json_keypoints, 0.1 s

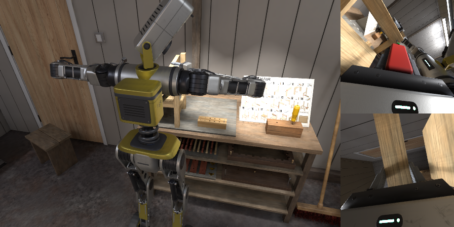R 409 3 1137, 42 91 -1, 0 0 -100, 59. L 326 176 1139, 7 -100 1, -70 -4 71, 42. Base. Camera -797 -392 1620, 80 29 -53, 31 -95 -4
{"right": {"points": [359.1, -105.7, 1137.4, 409.2, 3.6, 1176.4, 408.9, 3.2, 1097.1]}, "left": {"points": [317.8, 295.9, 1137.9, 303.9, 175.0, 1161.0, 347.4, 177.4, 1117.2]}, "base": [0.0, 0.0, 0.000]}

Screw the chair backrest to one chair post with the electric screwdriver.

{"right": {"points": [354.3, -94.9, 1137.4, 408.2, 12.2, 1172.3, 408.3, 12.3, 1103.0]}, "left": {"points": [317.2, 284.0, 1138.8, 307.6, 163.2, 1158.4, 344.2, 165.5, 1121.9]}}
